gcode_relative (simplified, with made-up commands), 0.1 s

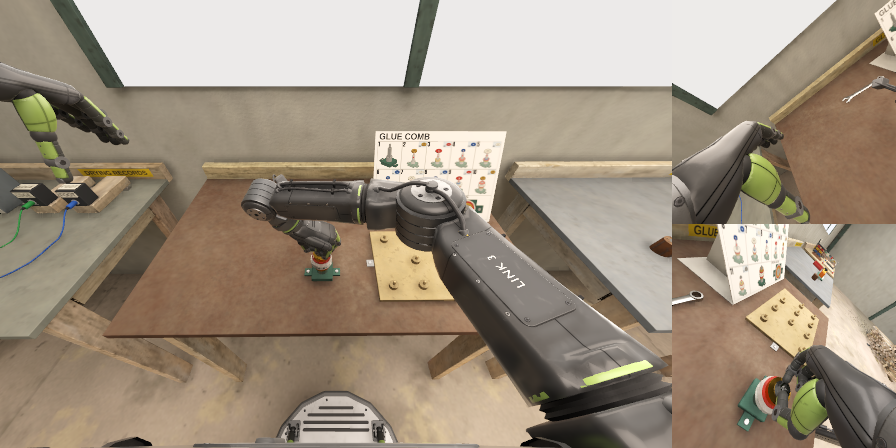R 459 42 88, 1 1 -100, 7 -100 -1, 5, tips 18 33 106, 18 61 109, 6 45 63, -10 42 56, -22 42 51. L 433 392 381, 0 0 -100, -100 0 0, 96, tips 15 12 123, 21 -106 124, 4 -106 125, -13 -107 122, -28 -104 102. Base. Head 0 46. Camera 103 3 562, 69 0 -72, 0 -100 0

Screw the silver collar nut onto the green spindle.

T1 G91 G1 X-0.1 Y0.0 Z-1.9 A0.0 B-0.1 C0.4 S0.0
T1 M100 (thumb) 0.3 -1.8 1.3
T1 M100 (index) -0.7 2.1 1.4
